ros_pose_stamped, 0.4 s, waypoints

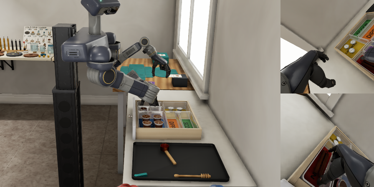R 328 268 812, 2 -2 -100, 99 12 1, 69, tips 15 -10 123, 15 104 124, 6 43 74, -9 40 66, -22 39 60. L 397 421 982, 0 0 -100, -97 26 0, 70, tips 15 -4 124, 24 -89 126, 6 -89 125, -10 -40 66, -21 -39 60. Base. Camera 211 -1525 1531, 3 94 -33, 100 -2 2
right_pose: {position: {x: 0.3279, y: 0.2677, z: 0.8121}, orientation: {x: 0.663, y: 0.749, z: -0.001, w: 0.012}}
right_gripper: {position: 0.0689}
right_thumb: {thumb_x: 0.0150, thumb_y: -0.0105, thumb_z: 0.1233}
right_index: {index_x: 0.0150, index_y: 0.1037, index_z: 0.1244}
right_middle: {middle_x: 0.0064, middle_y: 0.0432, middle_z: 0.0742}
right_ring: {ring_x: -0.0094, ring_y: 0.0402, ring_z: 0.0662}
right_little: {little_x: -0.0217, little_y: 0.0390, little_z: 0.0598}
left_pose: {position: {x: 0.3973, y: 0.4212, z: 0.9821}, orientation: {x: 0.609, y: -0.793, z: 0.001, w: 0.000}}
left_gripper: {position: 0.0705}
left_thumb: {thumb_x: 0.0150, thumb_y: -0.0039, thumb_z: 0.1245}
left_index: {index_x: 0.0240, index_y: -0.0893, index_z: 0.1257}
left_middle: {middle_x: 0.0063, middle_y: -0.0894, middle_z: 0.1253}
left_ring: {ring_x: -0.0096, ring_y: -0.0403, ring_z: 0.0660}
left_little: {little_x: -0.0214, little_y: -0.0394, little_z: 0.0595}
base: {forward: 0.0000, left: 0.0000, turn_left: 0.000}

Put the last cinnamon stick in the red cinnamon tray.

right_pose: {position: {x: 0.3266, y: 0.2679, z: 0.8270}, orientation: {x: 0.660, y: 0.751, z: -0.001, w: 0.002}}
right_gripper: {position: 0.0511}
right_thumb: {thumb_x: 0.0150, thumb_y: 0.0043, thumb_z: 0.1244}
right_index: {index_x: 0.0150, index_y: 0.0927, index_z: 0.1255}
right_middle: {middle_x: 0.0065, middle_y: 0.0432, middle_z: 0.0743}
right_ring: {ring_x: -0.0104, ring_y: 0.0402, ring_z: 0.0662}
right_little: {little_x: -0.0215, little_y: 0.0389, little_z: 0.0598}
left_pose: {position: {x: 0.3973, y: 0.4211, z: 0.9822}, orientation: {x: 0.609, y: -0.793, z: 0.001, w: 0.000}}
left_gripper: {position: 0.0706}
left_thumb: {thumb_x: 0.0151, thumb_y: -0.0038, thumb_z: 0.1244}
left_index: {index_x: 0.0240, index_y: -0.0895, index_z: 0.1257}
left_middle: {middle_x: 0.0062, middle_y: -0.0899, middle_z: 0.1252}
left_ring: {ring_x: -0.0097, ring_y: -0.0404, ring_z: 0.0662}
left_little: {little_x: -0.0212, little_y: -0.0394, little_z: 0.0595}
base: {forward: -0.0002, left: 0.0001, turn_left: 0.000}
